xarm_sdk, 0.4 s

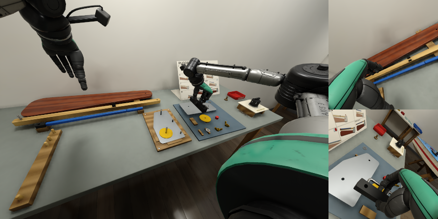R 444 -536 134, 0 -1 -100, -23 -97 1, 19, tips 15 29 124, 24 63 125, 6 63 125, -10 42 56, -22 42 51. L 575 -38 292, 0 0 -100, -100 0 0, 96, tips 15 12 123, 21 -106 124, 4 -106 125, -13 -107 122, -28 -104 102. Base. Head -35 30. Camera 133 -52 447, 64 -50 -58, -57 -82 8
right.set_servo_cartesian([444.4, -535.7, 133.5, 179.7, 0.1, -13.5])
right.set_gripper_position(165)
right.move_thumb(15.0, 29.1, 124.0)
right.move_index(23.8, 62.7, 125.1)
right.move_middle(6.0, 62.8, 125.1)
right.move_ring(-10.0, 42.1, 56.1)
right.move_little(-21.8, 41.8, 50.9)
left.set_servo_cartesian([575.2, -38.0, 292.5, 180.0, 0.1, -90.0])
left.set_gripper_position(850)
left.move_thumb(15.1, 12.0, 123.1)
left.move_index(21.1, -105.7, 124.2)
left.move_middle(4.0, -106.2, 125.3)
left.move_ring(-12.5, -106.9, 121.6)
left.move_little(-28.1, -104.4, 102.2)
base.move(0.0, 0.0, 0.0)
head.move(-35.0, 29.6)

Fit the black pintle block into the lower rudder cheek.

right.set_servo_cartesian([440.8, -441.4, 118.3, 179.9, 0.3, -12.3])
right.set_gripper_position(35)
right.move_thumb(16.1, 50.0, 117.0)
right.move_index(22.3, 51.7, 121.3)
right.move_middle(5.8, 52.7, 121.8)
right.move_ring(-10.0, 42.9, 56.1)
right.move_little(-21.1, 40.9, 51.6)
left.set_servo_cartesian([574.6, -37.9, 292.6, 180.0, 0.1, -90.0])
